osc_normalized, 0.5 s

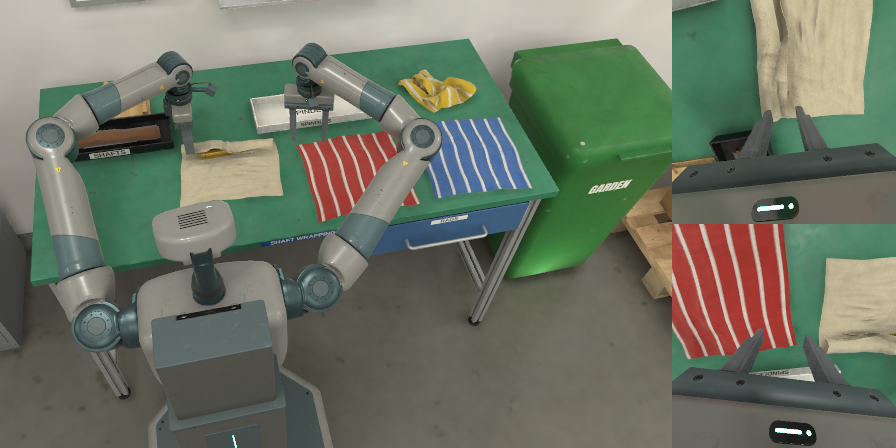R 568 -327 950, 0 0 -100, 25 97 0, 72. L 626 2 925, 0 0 -100, -100 3 0, 42. Base. Camera -653 -50 2195, 58 -18 -80, -23 -97 5

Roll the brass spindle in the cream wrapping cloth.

[0.000, 0.000, 0.000, 0.000, 0.000, 0.000, -0.12, 0.011, -0.011, -0.171, 0.000, 0.000, 0.000, 0.34, 0.000, 0.000, 0.000]
